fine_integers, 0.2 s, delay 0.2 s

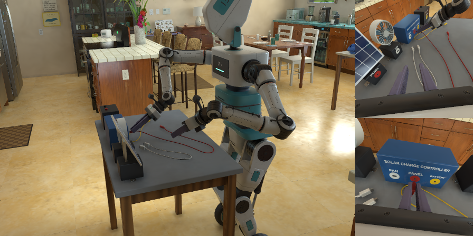R 617 -99 56, 80 1 -60, 0 -100 0, 12. L 475 248 143, 43 -68 -60, -85 -53 0, 33. Base. Camera 897 1615 736, -28 -90 -34, -95 31 -3
61742,-9918,5578,-28012,-40,-14113,1153,47512,24758,14347,21679,-12030,10871,3329,0,0,0

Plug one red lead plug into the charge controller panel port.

62587,-10051,5554,-27984,-79,-14154,41,47509,24748,14347,21679,-12030,10871,3329,-1,0,3
